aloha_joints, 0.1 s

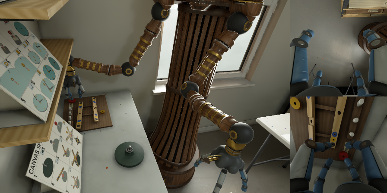R joints 36 24 14 81 -6 -105 25, 514 -694 119, 0 1 -100, 24 -97 -1, 66, tips 0 -43 178, 43 0 179, 0 43 179, -43 0 179. L joints -38 35 80 98 -35 -102 41, 604 406 138, 0 0 -100, 0 -100 0, 195, tips 0 110 179, 110 0 179, 0 -110 179, -110 0 179. Torso joints 555. Base. Camera 1212 302 869, -74 -40 -55, -51 86 7
[-0.659, 0.604, 1.399, 1.710, -0.609, -1.781, 0.721, 1.00, 0.000, 0.110, 0.179, 0.110, 0.000, 0.179, 0.000, -0.110, 0.179, -0.110, 0.000, 0.179, 0.636, 0.418, 0.249, 1.420, -0.099, -1.832, 0.438, 0.34, 0.000, -0.043, 0.178, 0.043, 0.000, 0.179, 0.000, 0.043, 0.179, -0.043, 0.000, 0.179, 0.555, 0.000, 0.000, 0.000]

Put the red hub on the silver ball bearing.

[-0.659, 0.604, 1.399, 1.709, -0.609, -1.780, 0.721, 1.00, 0.000, 0.110, 0.179, 0.110, 0.000, 0.179, 0.000, -0.110, 0.179, -0.110, 0.000, 0.179, 0.694, 0.483, 0.278, 1.298, -0.125, -1.764, 0.448, 0.34, 0.000, -0.043, 0.178, 0.043, 0.000, 0.179, 0.000, 0.043, 0.179, -0.043, 0.000, 0.179, 0.555, 0.000, 0.000, 0.000]
